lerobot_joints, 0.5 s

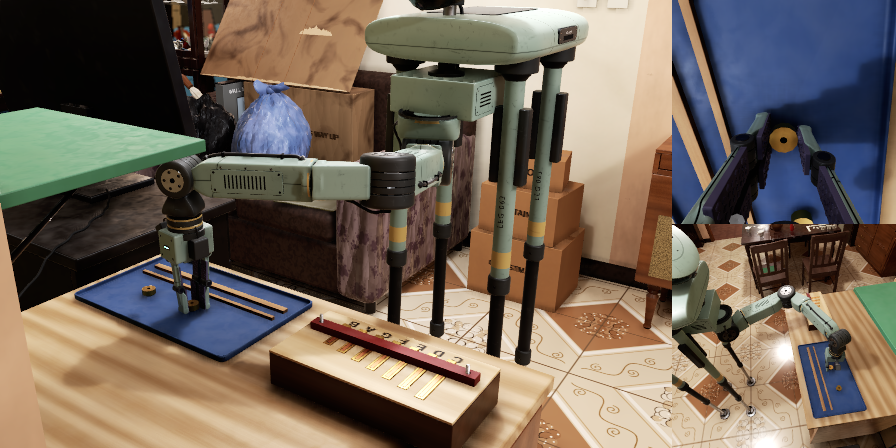R joints -23 99 91 90 -99 -89 -148, 742 -209 24, 0 0 -100, 99 -14 0, 25. Torso joints 616. Base. Camera 1513 684 612, -76 -55 -35, -59 81 0
{"j1.pos": -23.2, "j2.pos": 99.4, "j3.pos": 91.3, "j4.pos": 89.8, "j5.pos": -99.5, "j6.pos": -88.6, "j7.pos": -148.3, "grip.pos": 21, "t1.pos": 616.0, "forward.pos": 0.0, "left.pos": 0.0, "turn_left.pos": 0.0}

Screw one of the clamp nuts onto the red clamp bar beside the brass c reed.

{"j1.pos": -32.1, "j2.pos": 103.7, "j3.pos": 86.4, "j4.pos": 97.1, "j5.pos": -100.2, "j6.pos": -88.4, "j7.pos": -151.3, "grip.pos": 0, "t1.pos": 614.8, "forward.pos": 0.0, "left.pos": -0.1, "turn_left.pos": 0.0}
